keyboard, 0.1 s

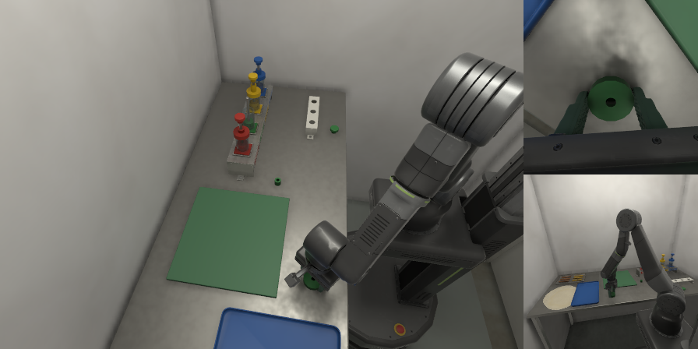R 125 810 276, 0 100 0, -66 0 75, 52. Base. Camera 824, -2 78 62, 100 2 0

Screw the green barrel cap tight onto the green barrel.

> r4 x10
